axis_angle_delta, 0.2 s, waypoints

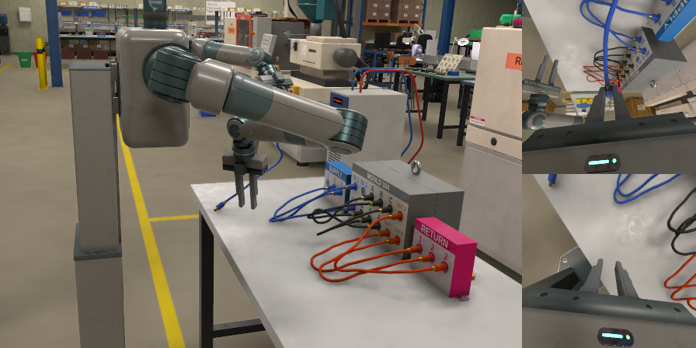R 329 36 990, 14 17 -98, 78 -63 0, 29. L 531 227 1226, 26 -69 -68, 94 35 0, 17. Base. Camera -98 -1466 1544, 29 92 -28, 96 -29 3

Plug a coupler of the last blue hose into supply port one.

right position: 0.0 0.5 -0.3
left position: 2.0 -4.1 1.1; rotation: -0.19 -0.09 0.98 10.7; gripper: 0.0
base: 0.0 0.0 0.0
